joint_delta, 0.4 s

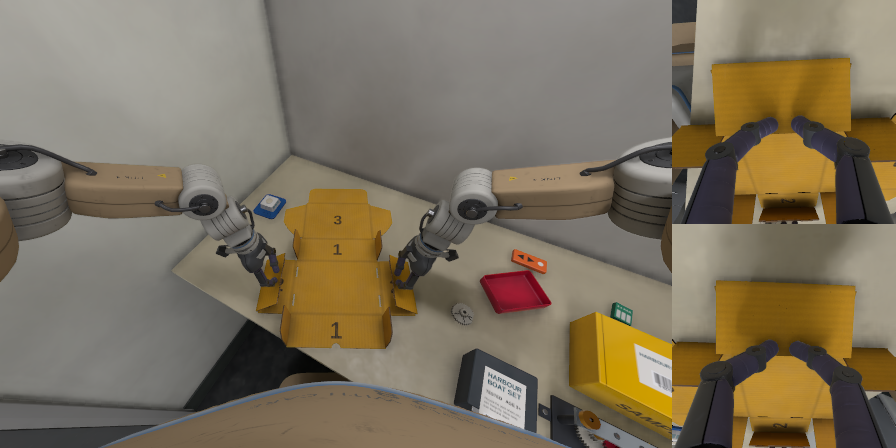R joints 84 24 -117 90 -49 -1 -24, 385 -165 63, 0 21 -98, -100 2 0, 10, tips 0 -14 146, 0 13 147. L joints 82 24 -114 87 -51 0 -28, 392 163 64, 0 -21 -98, 100 -2 0, 12, tips 0 15 146, 0 -14 147. Torso joints 596. Base. Head 0 52. Camera 93 0 658, 62 0 -79, 0 -100 0

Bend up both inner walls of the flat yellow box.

R509421494467489509441490t500505499i500494499 L548579505563472522478507t500505500i500495499 B500500500
